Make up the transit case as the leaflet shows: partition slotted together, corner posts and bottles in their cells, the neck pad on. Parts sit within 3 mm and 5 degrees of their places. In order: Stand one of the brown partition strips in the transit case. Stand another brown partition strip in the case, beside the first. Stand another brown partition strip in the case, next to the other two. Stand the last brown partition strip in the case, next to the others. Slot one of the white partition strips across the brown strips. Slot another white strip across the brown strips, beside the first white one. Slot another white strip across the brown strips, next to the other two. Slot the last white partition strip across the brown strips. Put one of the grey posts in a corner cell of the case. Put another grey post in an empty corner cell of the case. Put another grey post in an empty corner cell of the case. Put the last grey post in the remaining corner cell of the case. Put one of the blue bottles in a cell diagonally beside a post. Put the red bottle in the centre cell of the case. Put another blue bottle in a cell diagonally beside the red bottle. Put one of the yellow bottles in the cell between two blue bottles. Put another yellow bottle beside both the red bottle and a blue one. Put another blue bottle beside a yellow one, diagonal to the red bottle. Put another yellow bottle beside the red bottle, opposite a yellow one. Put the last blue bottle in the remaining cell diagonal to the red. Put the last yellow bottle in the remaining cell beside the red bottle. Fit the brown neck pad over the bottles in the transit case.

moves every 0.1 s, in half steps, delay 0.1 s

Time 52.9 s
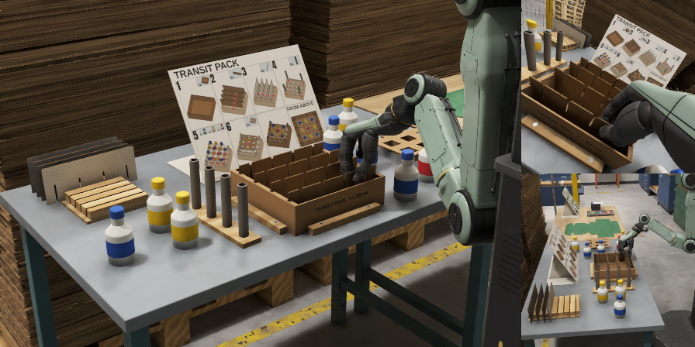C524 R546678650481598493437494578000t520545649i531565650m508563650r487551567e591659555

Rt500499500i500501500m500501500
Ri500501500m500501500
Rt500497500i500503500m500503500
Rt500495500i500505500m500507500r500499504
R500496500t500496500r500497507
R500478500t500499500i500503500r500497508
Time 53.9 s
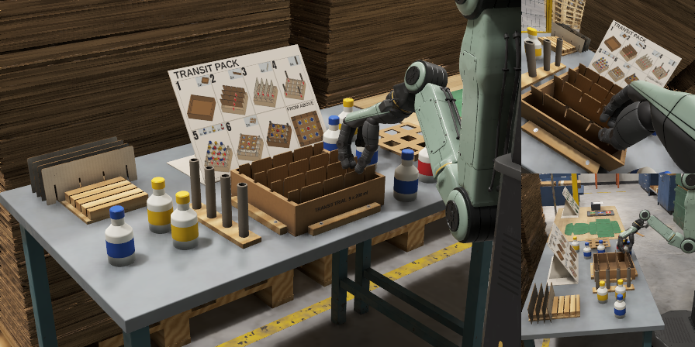C524 R546667650482598494437493578012t520540649i531571650m508572650r487548578e590660563

R431456504503502492500
R412476505503500492500
R406492506503500492500
R400498506503502494500
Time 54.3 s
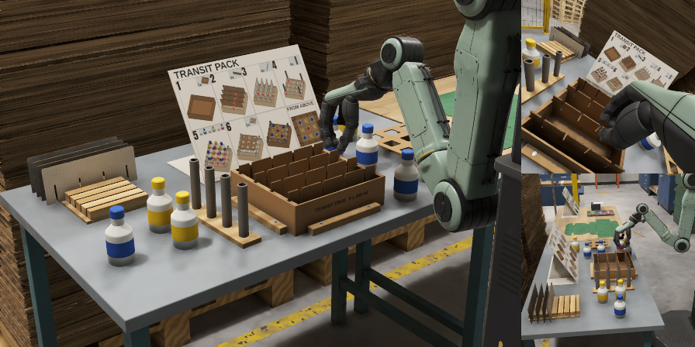C524 R530658651489599497438495578012t520540649i531571650m508572650r487548580e585659574

R398500507505502495500
R396500507505500495500
R394500507505500495500
R394500507505502495500
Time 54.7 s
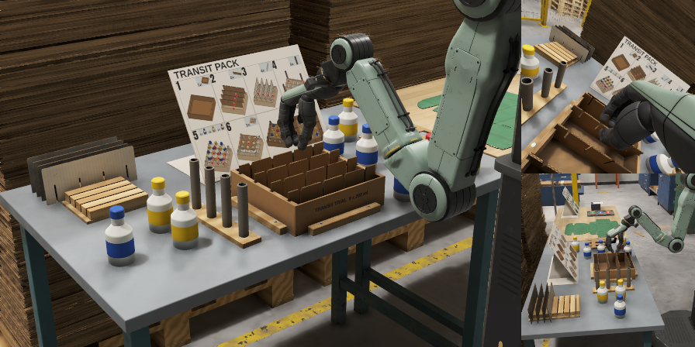C524 R508658652494600500439497579012t520540649i531571650m508572650r487548580e574657582

R396502507505502495500
R396502507505500495500
R396500507505500495500
R396500509505500495500
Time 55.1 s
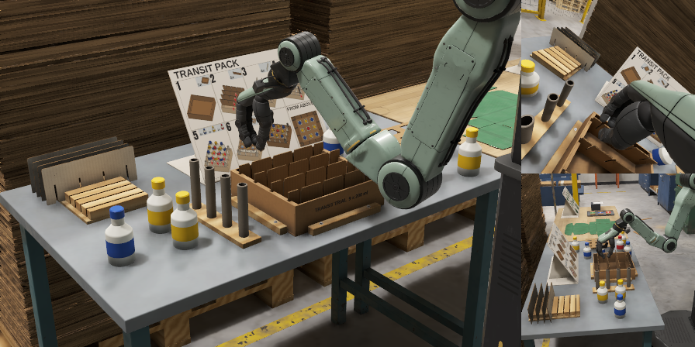C524 R484658654500600503439498579012t520540649i531571650m508572650r487548580e558652589

R396502509505500495500
R396504509505502495500
R396504509505502495500
R396506507505500495500
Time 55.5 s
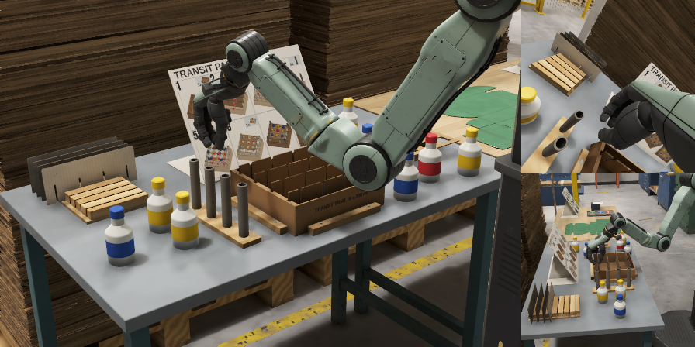C524 R461659656506600505440499580012t520540649i531571650m508572650r487548580e541643593

R396506507505500495500
R402506508505500497500
R412508509505500497500
R420508508505502497500
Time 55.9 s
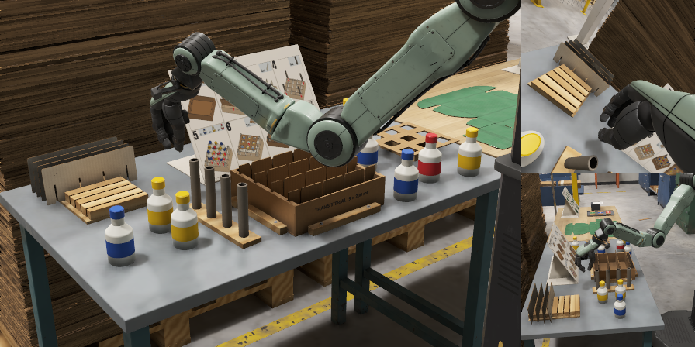C524 R439660658511599508440500580012t520540649i531571650m508572650r487548580e525630596

R430506506504500499500
R438508507504500499500
R442508508504500499500
R448506507502500498500
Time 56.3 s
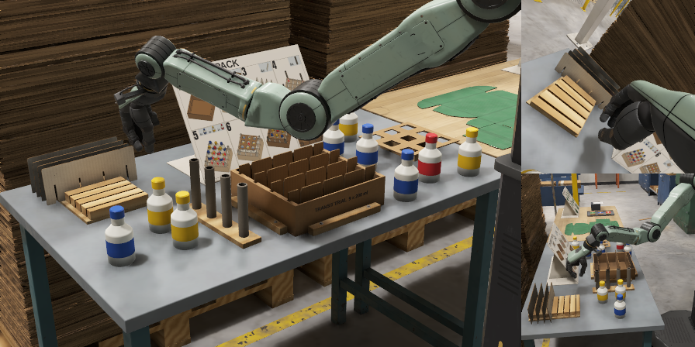C524 R423661659515598510441500581012t520540649i531571650m508572650r487548580e513616597

R459508506
R477506503502500500500
hold
hold
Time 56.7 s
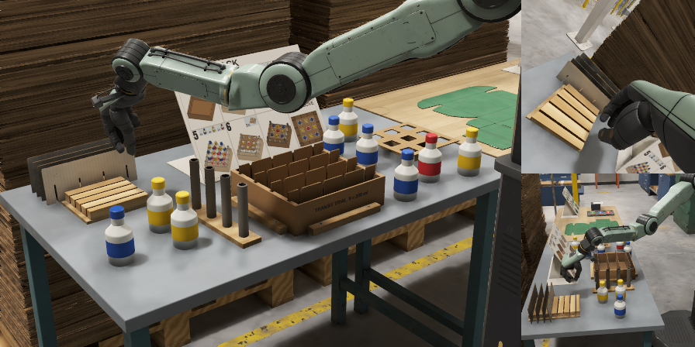C524 R416662659516598511441500581012t520540649i531571650m508572650r487548580e508608598

R503500505
hold
hold
hold
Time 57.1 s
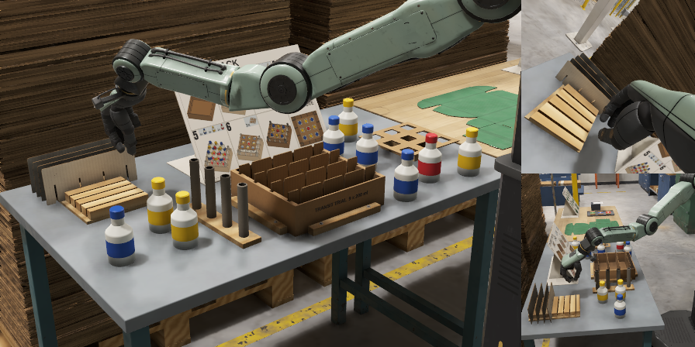C524 R416662660516598512441500581012t520540649i531571650m508572650r487548580e508608598

hold
hold
R500502500 B503500500
B511500500
B523500500
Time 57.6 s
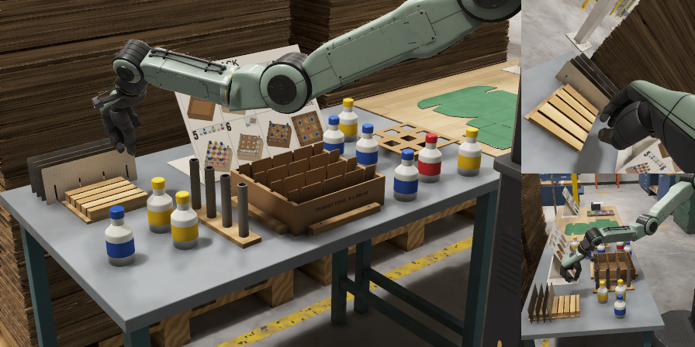C524 R415662661516598512441499581012t520540649i531571650m508572650r487548580e507609600

B535500500
R497506508 B544500500
B550500500
B553500501
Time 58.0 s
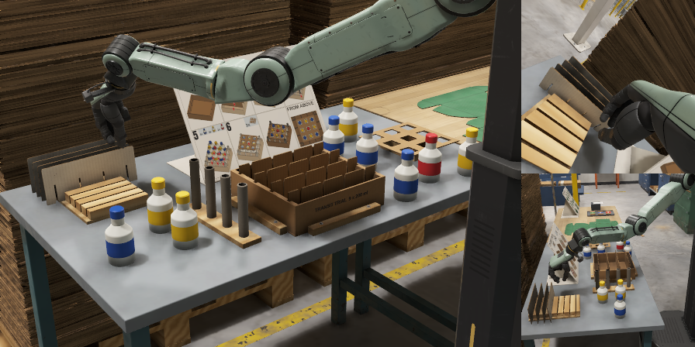C524 R405663677516598512441500581012t520540649i531571650m508572650r487548580e497608616

B553500501
B551500500
B546500500
B537500500
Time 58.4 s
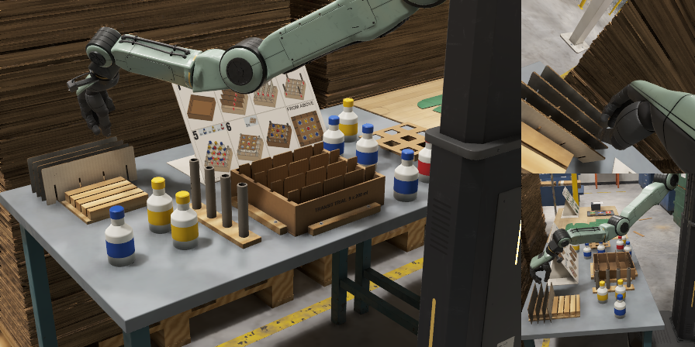C524 R393663696516598511441500581012t520540649i531571650m508572650r487548580e485608635

B527500500
B515500500
hold
hold
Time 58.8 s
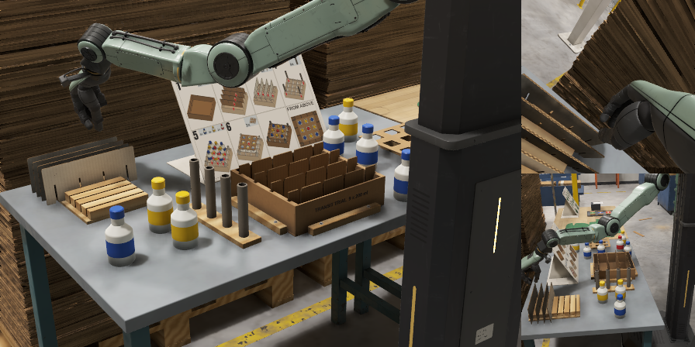C524 R389663703516598511441500581012t520540649i531571650m508572650r487548580e481608641

hold
hold
hold
R500512502
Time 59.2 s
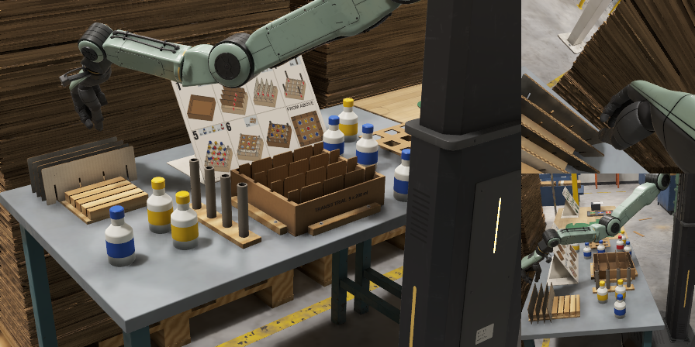C524 R389662703516598512441500581012t520540649i531571650m508572650r487548580e481608641

R502520498
R504522499
R502520500
R500512502
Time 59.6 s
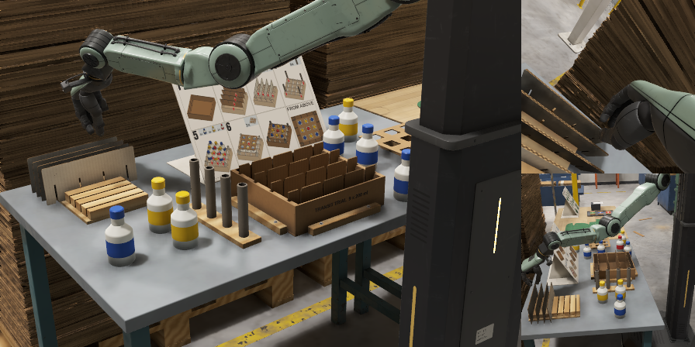C524 R390667702516598512441500581012t520540649i531571650m508572650r487548580e482609641

hold
hold
hold
hold
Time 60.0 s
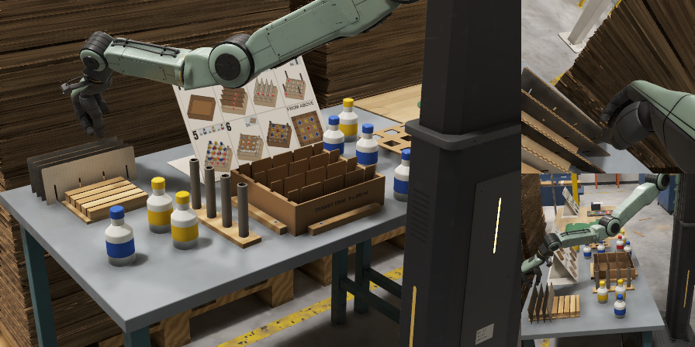C524 R390667703516598512441500581012t520540649i531571650m508572650r487548580e482609641

hold
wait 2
R498512500498498500500
R494526501
R493530503
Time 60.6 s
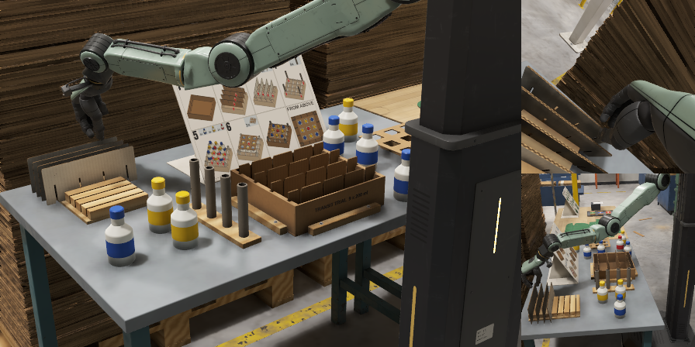C524 R389670703516598511440501580012t520540649i531571650m508572650r487548580e481607642

R498528502
R500526500500500502500
R500522500
R500512500
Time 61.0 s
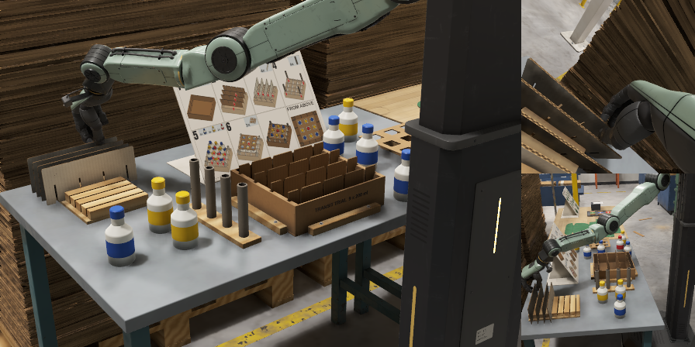C524 R389676703515598511440501580012t520540649i531571650m508572650r487548580e480605642

hold
hold
hold
R502500500t500504500i500498500m500496500
Rt500505500i500496500m500495500
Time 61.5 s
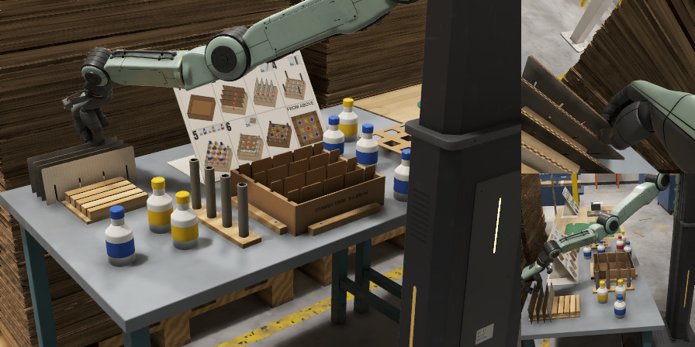C524 R389677703515598511440500580012t520541649i531571650m508572650r487548580e480605642

Rt500505500m500495500
Rt500505500i500496500m500495500
Rt500505500i500496500m500495500
Rt499500500i500496501m500499500
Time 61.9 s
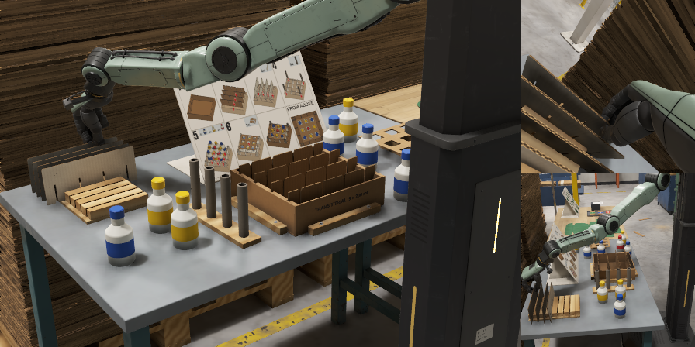C524 R389677703515598511440501580001t520546649i531566650m508566650r487548580e480605642

Rt500502499i500499500m500498499
Rt500508497i499498499m499496498r500500499
Rt501515495i498496497m499493497r500500497
Rt502517494i498494497m499492496r500500496
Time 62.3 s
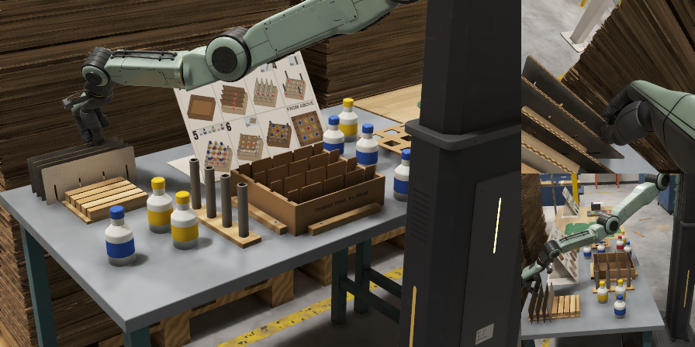C524 R389677703515598511440501580000t520547649i531565650m508565650r487548579e480605642

hold
Rr500500496
hold
Rr500500497
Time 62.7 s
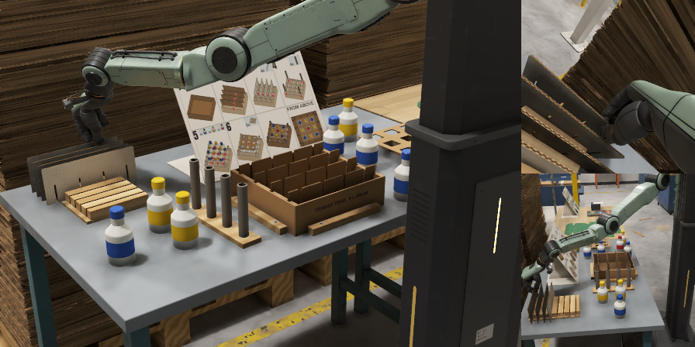C524 R389677703515598511440501580000t519548648i530565649m508565650r487548574e480605642

Rr500501497
R500496500
R500484500r500501497e500486500
R500468500e500468500
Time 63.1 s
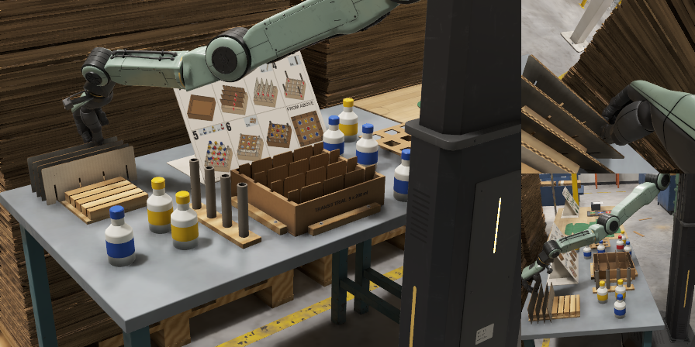C524 R389677703515598511440500580000t519548648i530565649m508565650r487549571e480605642

R500454500r500501498e502462500
R502450500e502466498
R502456500e502464500
R500464500t501515495r500502499e500462500
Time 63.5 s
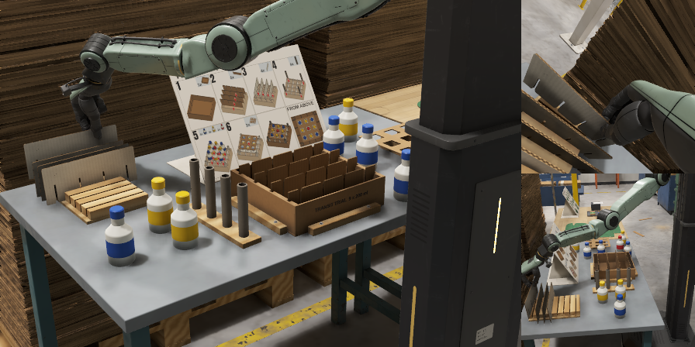C524 R389666703515598511440500580000t520548648i530565650m508565650r487550568e480596642

R500466500e500464500
R500466498e500464500
R500462498e500462500
R500460500e500462500
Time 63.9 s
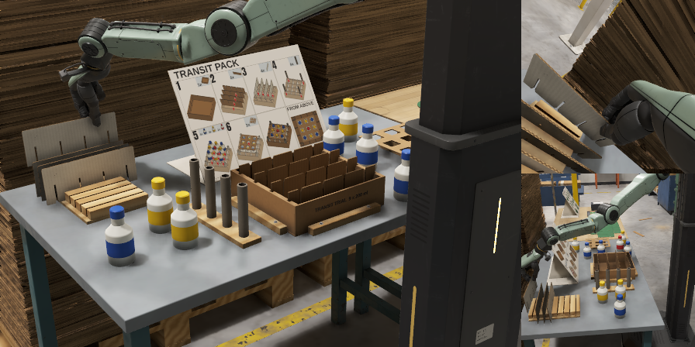C524 R389658703515598511440501580000t520548648i530565650m508565650r487552568e480588642

R500466500e500462500
R500478500e498458502
Re500474502
hold
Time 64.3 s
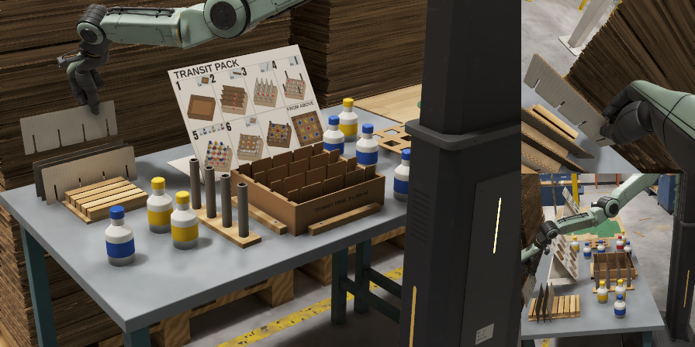C524 R389652703515598511440501580000t520548648i530565650m508565650r487552567e480581642

hold
hold
hold
R508492497500494500500
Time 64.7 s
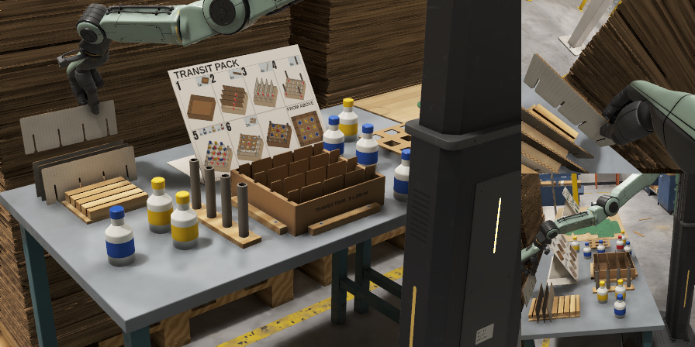C524 R389652703515598511440501580000t520548648i530565650m508565650r487552567e480581642

R519486493500490500500
R526486490500490500500
R528484490500488500500
R534482487500486500500
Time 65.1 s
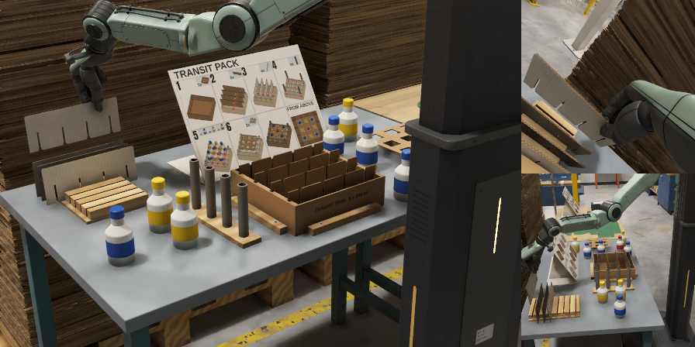C524 R392650701514598512436500577000t520548648i530565650m508565650r487552567e486591640

R539478483500484500500
R541478484500482500500
R545476482500480500500
R552476477500478498500
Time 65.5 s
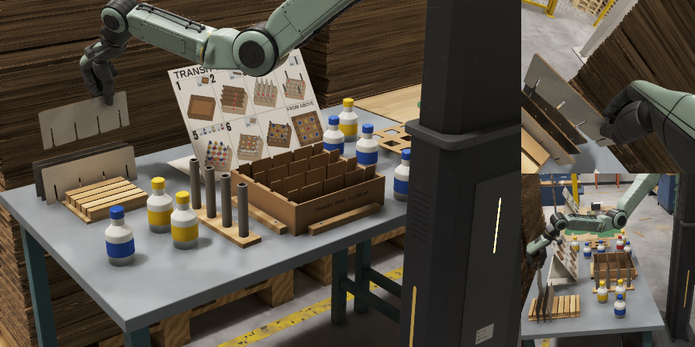C524 R400645698512598514427499568000t520548648i530565650m508565650r487552567e496603638

R556476476500476498500
R564476475498472500500
R575476471498468500500
R584478466500466500500
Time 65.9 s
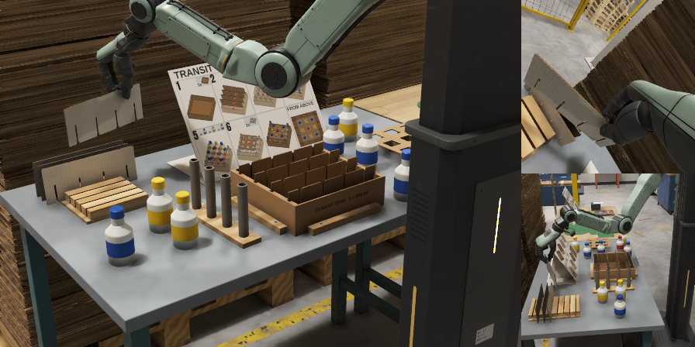C524 R412639693508598517415498553000t520548648i530565650m508565650r487552567e508614635

R588482464500464500500
R590486463498464498500
R592492463498464498500
R592498463498462500500
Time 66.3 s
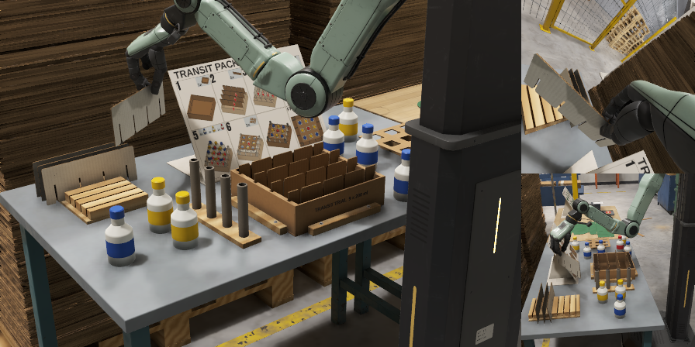C524 R431635685502598520404496528000t520548648i530565650m508565650r487552567e523624632

R592504463498462500500
R592508463498464498500
R590514463498464498500
R590520465498462500500
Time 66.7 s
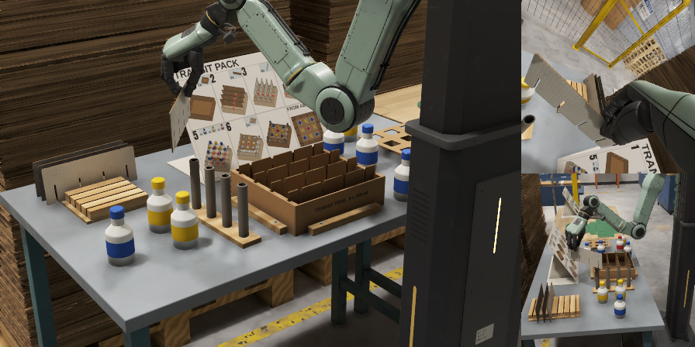C524 R454635675495598520400495496000t520548648i530566650m508565650r487552567e542631625

R588526466496462499500
R586532466496464497500
R586536466498464498500
R582540467498462500500
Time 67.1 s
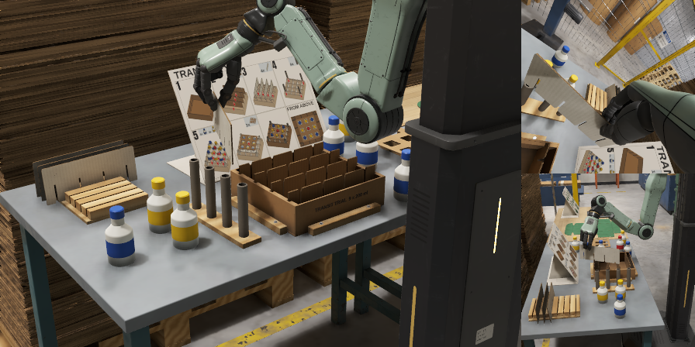C524 R473641667489598517406495468000t520548648i530566650m508565650r487552567e555634617

R577546469498464500500
R569544474498470498500
R552534479496476497500
R530522488496484497500
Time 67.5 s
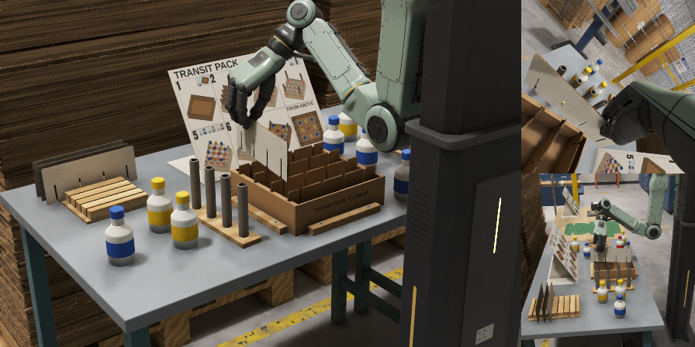C524 R487649661484598514416494447000t520548648i530566650m508565650r487552567e562635610

R513512496
Rt501514495i499492497
hold
hold
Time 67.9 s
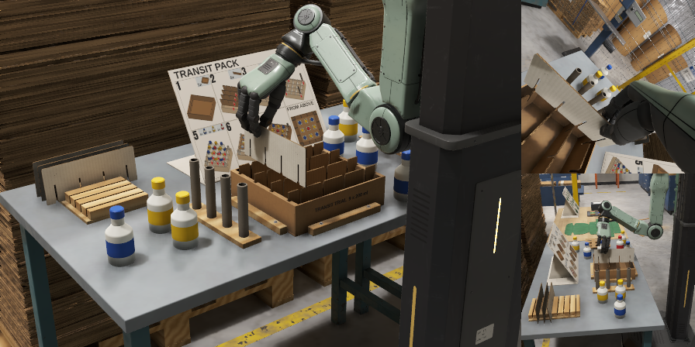C524 R492652659484598512419494441000t520548648i531565650m508565650r487552567e563635608

R498506502500496500500
R498514502502494500500
R500522500506496503500
R503528496507498505500
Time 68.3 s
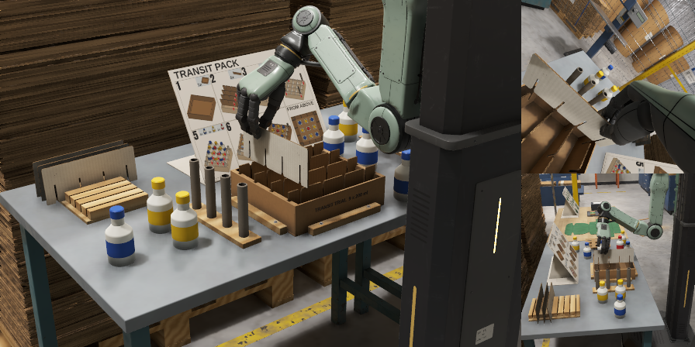C524 R491654659483598512421494439000t520548648i531565650m508565650r487552567e563635607

R503526496
R500522498
R503514496
R503508494
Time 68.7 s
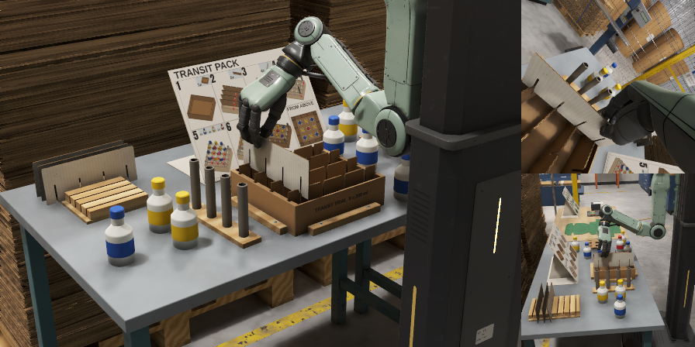C524 R491660658481597515422494438000t520548648i531565650m508565650r487552567e565635604

R500510498498500498500
R498516502494500497500
R497524506494500497500
R497530508494500497500
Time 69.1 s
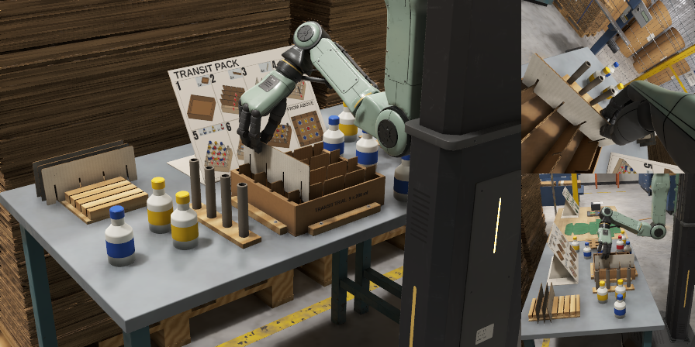C524 R491663658483598512422494438000t520548648i531565650m508565650r487552567e565635605

R497526504
R500524500
R500528500
R500532500
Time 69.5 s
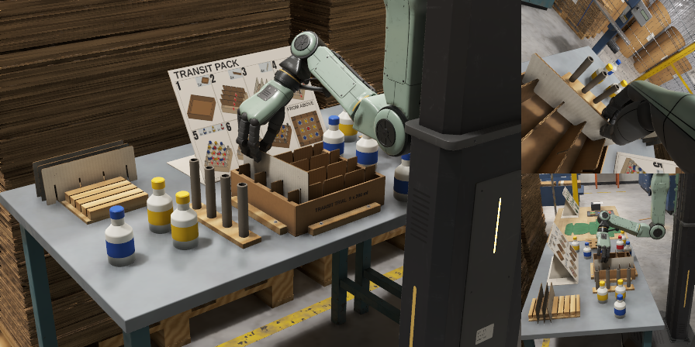C524 R491668659484598510422493438000t520548648i531565650m508565650r487552567e565635605

R500534500
R500536500
R500528500
R500518500
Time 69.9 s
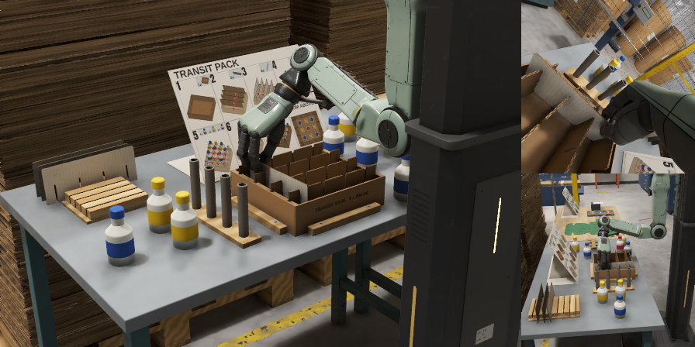C524 R491677659484598510421493438000t520548648i531565650m508565650r487552567e566635603

R500508500
hold
hold
Rt500510497i498494498m500494498
R500500500t500503499i499498499m500498499
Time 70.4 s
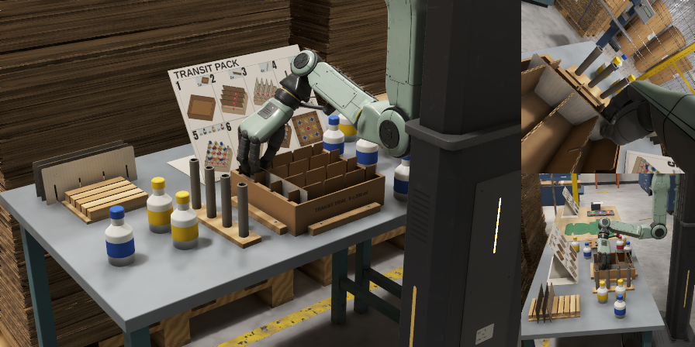C524 R491678659483598511421494438000t519547649i531566650m509565650r487552567e566635603

Rt500499500i500501500m500501500
hold
Ri500501500m500501500
Rt500499500i500501500m500501500
Rt500497500i500503500m500503500
R500496500t500494500i500505500m500506500r500498503
R500478500r500497507
R498456502500502500500t500497500i500502500m500503500r500497508
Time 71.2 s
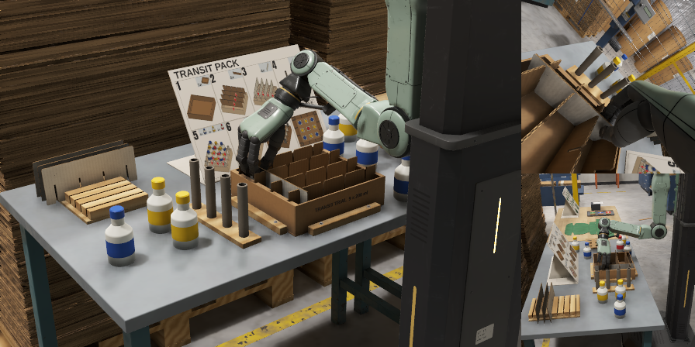C524 R491677659484598511421494438009t519542649i531570650m508570650r487551569e566635603

R487432504500512498500r500499507
R477414507500524498500r500500505
R470404512500532498500
R464402513500536498500r500500502
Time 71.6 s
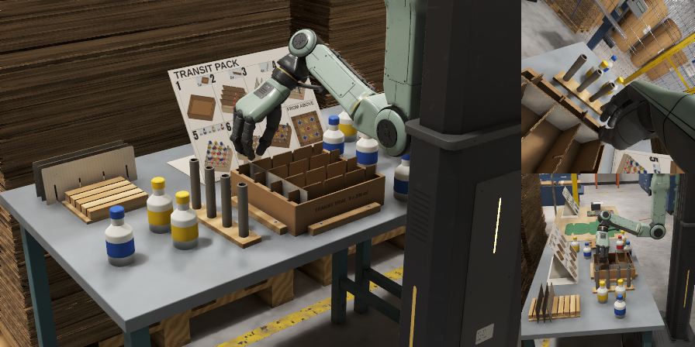C524 R488661660486598513414495449012t519540649i531572650m508572650r487549578e564635607

R455410516500536500500
R449424519502536500500
R438440523502536500500
R427454526500536500500
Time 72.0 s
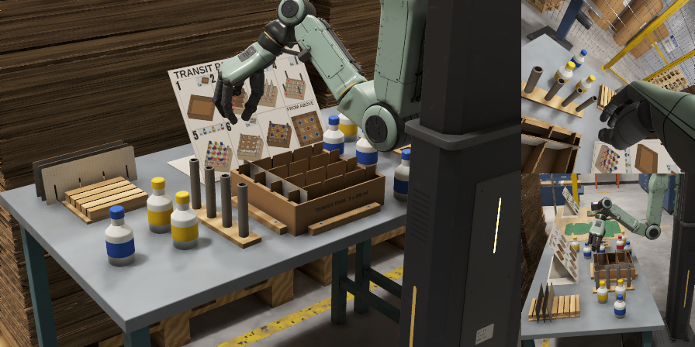C524 R477642664492598517403496475012t519540649i531572650m508572650r487549579e556634615

R417472530500536500500
R408486535500536500500
R401494538500536500500
R397500538502536500500
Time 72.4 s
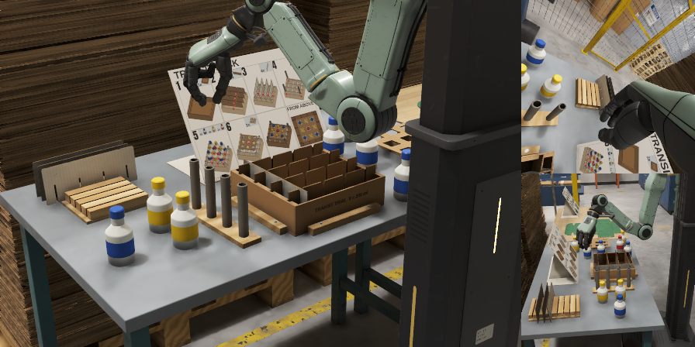C524 R458636672498598518400497503012t519540649i531572650m508572650r487549579e542631624

R399504538502536500500
R401506538502536500500
R401512538502536500500
R401518538502536500500
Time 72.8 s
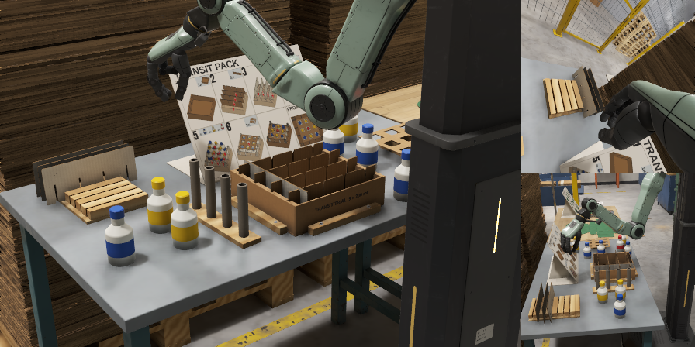C524 R436637680505598517405499532012t519540649i531572650m508572650r487549579e525625629

R408524537502536500500
R412528534502534500500
R421530531502532500500
R431532528502528500500
